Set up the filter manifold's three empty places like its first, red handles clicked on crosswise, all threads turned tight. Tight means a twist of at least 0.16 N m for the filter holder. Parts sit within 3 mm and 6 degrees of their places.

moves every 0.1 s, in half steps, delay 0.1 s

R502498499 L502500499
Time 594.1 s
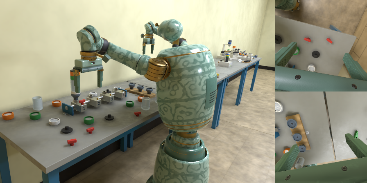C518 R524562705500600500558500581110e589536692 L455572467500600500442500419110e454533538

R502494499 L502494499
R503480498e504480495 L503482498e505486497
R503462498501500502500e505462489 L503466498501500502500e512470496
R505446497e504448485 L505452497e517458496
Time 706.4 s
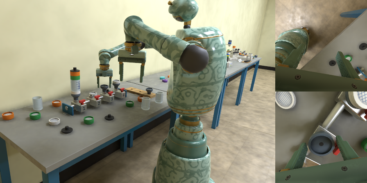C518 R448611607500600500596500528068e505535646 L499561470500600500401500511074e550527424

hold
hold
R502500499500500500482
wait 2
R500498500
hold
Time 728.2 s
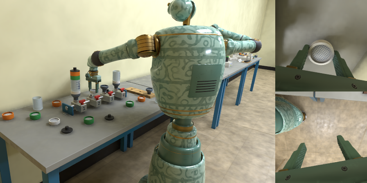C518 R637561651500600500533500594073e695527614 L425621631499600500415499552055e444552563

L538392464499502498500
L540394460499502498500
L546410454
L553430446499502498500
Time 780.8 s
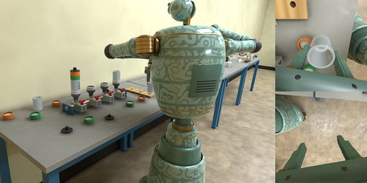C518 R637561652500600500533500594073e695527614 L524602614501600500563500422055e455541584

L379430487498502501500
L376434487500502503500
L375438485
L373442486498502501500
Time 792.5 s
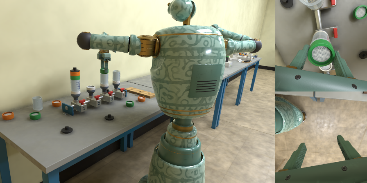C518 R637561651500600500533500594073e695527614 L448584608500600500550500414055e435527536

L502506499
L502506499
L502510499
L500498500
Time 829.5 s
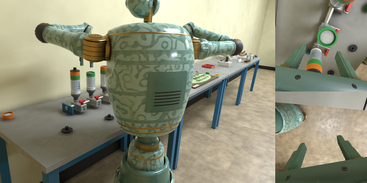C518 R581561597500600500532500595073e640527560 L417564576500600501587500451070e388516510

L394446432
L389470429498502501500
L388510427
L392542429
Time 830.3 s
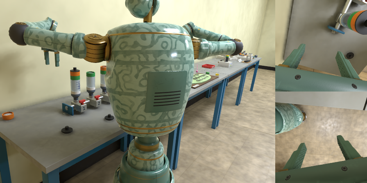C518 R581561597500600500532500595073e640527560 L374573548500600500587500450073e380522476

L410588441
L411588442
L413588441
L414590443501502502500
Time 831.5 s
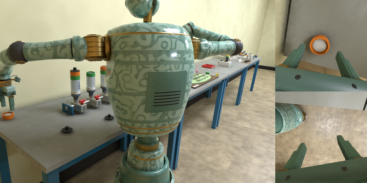C518 R581561597500600500532500595073e640527560 L329625519500600500586500449073e380540478

hold
hold
hold
hold
hold
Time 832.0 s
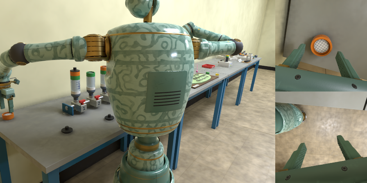C518 R581561597500600500532500595073e640527560 L329625519500600500586500449073e380540477

L503500500
hold
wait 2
L500518500
L500536500
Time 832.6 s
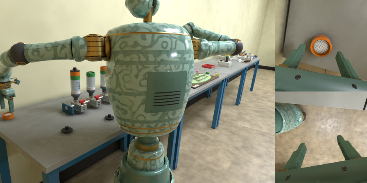C518 R581561597500600500532500595073e640527560 L329625519500600500586501449073e381540478

L500544500
L500538500
L502526499
L502512499500500500500
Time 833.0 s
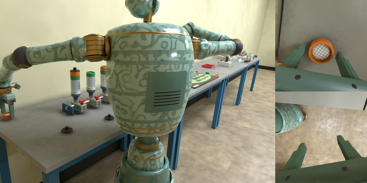C518 R581561597500600500532500595073e640527560 L329634519500600500586500449073e381545482

L500504500
hold
hold
L502498499500500500479
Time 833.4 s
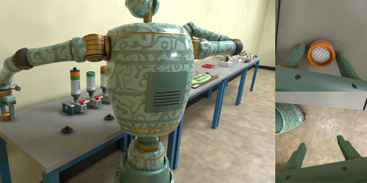C518 R581561597500600500532500595073e640527560 L329635519500600500586500449073e382546483

hold
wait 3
L500500500500500500496
hold
hold
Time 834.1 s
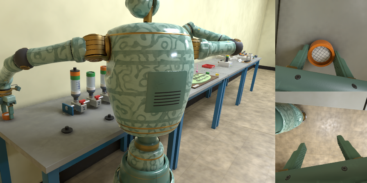C518 R581561597500600500532500595073e640527560 L329635519500600500586500449055e382545482

L513464505
L532430512e490442451
L561412521
L587416530
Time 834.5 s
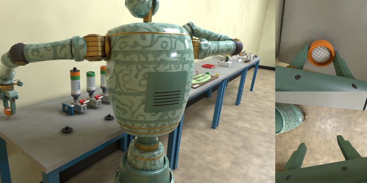C518 R581561597500600500532500595073e640526560 L338621522499600500586501449055e380537474

L600422535
L606428536
L610434538
L607442538
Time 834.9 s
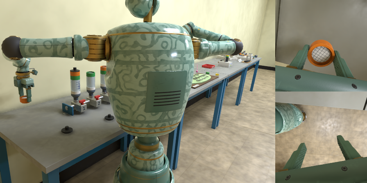C518 R581561597500600500532500595073e640526560 L357609529499600500586501449055e381531464

L592456531
L569472522
L538486513
L513494505
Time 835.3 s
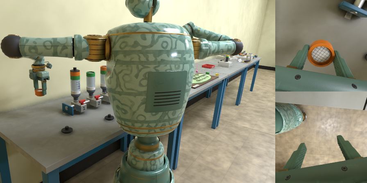C518 R581561597500600500532500595073e640526560 L372602534500600500586500449055e381530464

hold
hold
hold
B501496506
B502489518
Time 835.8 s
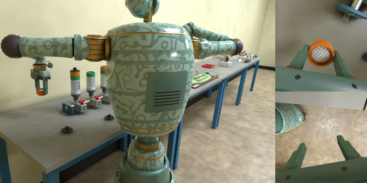C518 R581561597500600500532500595073e640526561 L372602534500600500586500449055e381530464

B504480531
B506472543
B508466554
B510460563
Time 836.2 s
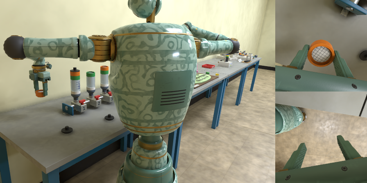C518 R576561610500600500521500598073e639526581 L376602523500600500592500460055e394530454

B511456570
B512452576
B513450579
B513449580
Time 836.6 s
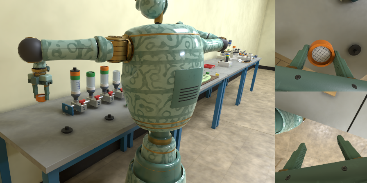C518 R563561632500600500499500600073e631526617 L387602504500600500598500481055e419530441

B513451578
B512453575
B511457569
B510461562
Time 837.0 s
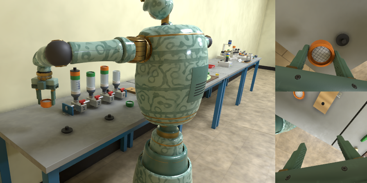C518 R548561649500600500480500598073e615526651 L400602489500600500600500500055e446530433

B508467552
B506474541
B504482528
B502490515
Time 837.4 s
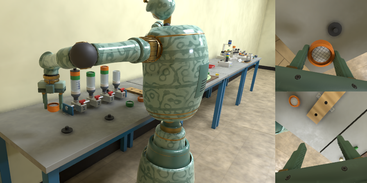C518 R534561660500600500465500594073e603526668 L412602480500600500599500515055e462530431

hold
hold
hold
hold
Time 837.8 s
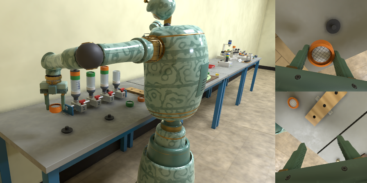C518 R533561660500600500465500594073e602526669 L412602479500600500599500516055e464530431

hold
L516478526500504500500
L532456553500508500500
L542438578500510500500
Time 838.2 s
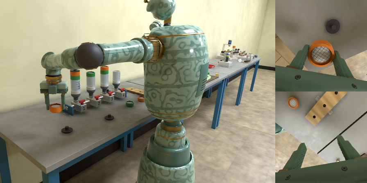C518 R533561660500600500465500594073e602526669 L414599482500600500599500514055e463530431

L547432589500512500500
L545432596500512500500
L543434600500512497500
L540434603500514497500
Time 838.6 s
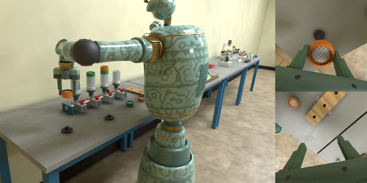C518 R533561660500600500465500594073e602526669 L425584503500600500600500505055e456527439

L536436607500514500500e447466571
L532440609500512500500
L526442611502512499500
L520446613502512499500
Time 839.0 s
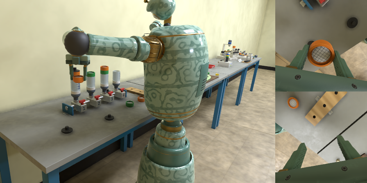C518 R533561661500600500465500594073e602526669 L431573523500600499600500497055e445520456

L514450615502514499500
L509456618502514499500
L506464620503512500500
L499488620501512502500
